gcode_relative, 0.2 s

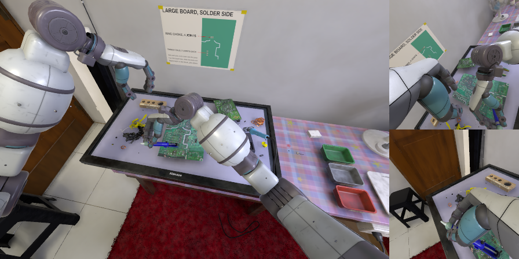R 601 194 771, -52 42 -75, 78 60 -21, 14, tips 23 39 153, 30 73 155, 6 73 154. L 673 190 981, 1 -1 -100, -70 72 -1, 40, tips 21 -27 153, 30 -87 155, 6 -89 154. Base. Head 0 52. Camera 229 0 1323, 62 0 -78, 0 -100 0

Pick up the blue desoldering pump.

T1 G91 G1 X3.4 Y-3.8 Z7.5 A0.9 B5.4 C-5.6 S0.0
T2 G91 G1 X0.0 Y0.0 Z0.0 A0.0 B0.0 C0.0 S41.8
